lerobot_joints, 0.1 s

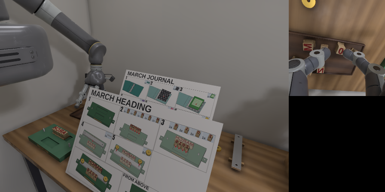R joints -63 81 -49 91 -89 -66 -15, 519 243 873, -14 -4 -99, -96 -25 15, 25, tips 0 -26 176, 30 125 157, 0 23 178, -30 124 157. Torso joints 980. Base. Camera -3 -373 1265, 78 47 -42, 52 -85 2
{"j1.pos": -62.6, "j2.pos": 81.3, "j3.pos": -48.7, "j4.pos": 91.3, "j5.pos": -88.9, "j6.pos": -65.7, "j7.pos": -14.5, "grip.pos": 17, "thumb_x.pos": 0.0, "thumb_y.pos": -25.8, "thumb_z.pos": 175.7, "index_x.pos": 30.3, "index_y.pos": 124.5, "index_z.pos": 157.2, "middle_x.pos": 0.0, "middle_y.pos": 22.9, "middle_z.pos": 178.1, "ring_x.pos": -30.3, "ring_y.pos": 124.2, "ring_z.pos": 157.4, "t1.pos": 980.4, "forward.pos": 0.0, "left.pos": 0.0, "turn_left.pos": 0.0}

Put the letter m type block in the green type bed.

{"j1.pos": -58.1, "j2.pos": 83.9, "j3.pos": -49.6, "j4.pos": 81.0, "j5.pos": -91.6, "j6.pos": -68.5, "j7.pos": -11.2, "grip.pos": 17, "thumb_x.pos": 0.0, "thumb_y.pos": -25.3, "thumb_z.pos": 176.4, "index_x.pos": 30.3, "index_y.pos": 124.8, "index_z.pos": 156.9, "middle_x.pos": 0.0, "middle_y.pos": 23.2, "middle_z.pos": 178.2, "ring_x.pos": -30.3, "ring_y.pos": 124.5, "ring_z.pos": 157.2, "t1.pos": 980.2, "forward.pos": -0.1, "left.pos": 0.0, "turn_left.pos": 0.0}
